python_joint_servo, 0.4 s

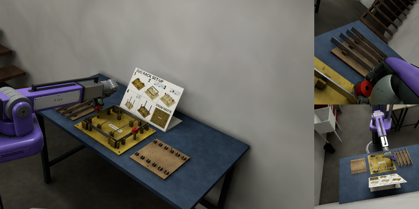R joints -21 80 123 37 -81 -95, 553 311 75, 0 0 -100, -34 94 0, 24, tips 15 28 122, 21 68 123, 4 66 123, -12 61 119, -27 63 108. Torso joints 698. Base. Camera -5 -1280 1105, 46 73 -50, 87 -49 9
arm.servo_j([-0.364, 1.389, 0.123, 0.651, -1.414, -1.665])
arm.gripper.move(0.024)
arm.move_thumb(0.015, 0.028, 0.122)
arm.move_index(0.021, 0.068, 0.123)
arm.move_middle(0.004, 0.066, 0.123)
arm.move_ring(-0.012, 0.061, 0.119)
arm.move_little(-0.027, 0.063, 0.108)
torso.move(0.698)
base.move(0.000, 0.000, 0.000)

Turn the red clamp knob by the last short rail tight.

arm.servo_j([-0.364, 1.381, 0.097, 0.653, -1.269, -1.483])
arm.gripper.move(0.009)
arm.move_thumb(0.018, 0.051, 0.114)
arm.move_index(0.020, 0.057, 0.121)
arm.move_middle(0.004, 0.058, 0.120)
arm.move_ring(-0.013, 0.062, 0.119)
